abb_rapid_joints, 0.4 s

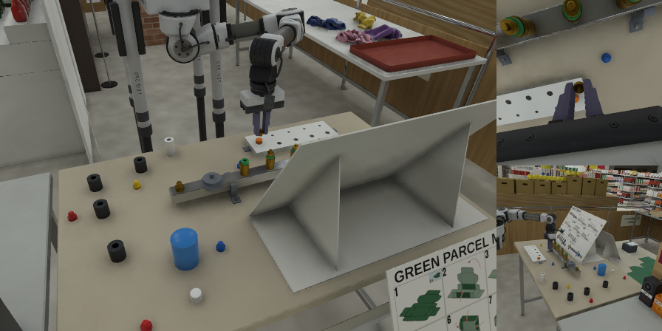R joints -78 99 82 121 78 93 136, 630 114 961, 0 1 -100, -1 -100 -1, 15. Torso joints 620. Base. Camera 1413 -265 1482, -73 32 -60, 39 92 2
MoveAbsJ [-77.7,98.8,81.6,121.2,78.3,92.9,136.3], vmax, fine, tool0;
g_MoveTo 15.2;
Set_torso [620.4];
Set_base [0.0,0.0,0.0];

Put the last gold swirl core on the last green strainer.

MoveAbsJ [-61.8,101.1,82.7,109.4,77.4,93.2,132.1], vmax, fine, tool0;
g_MoveTo 8.2;
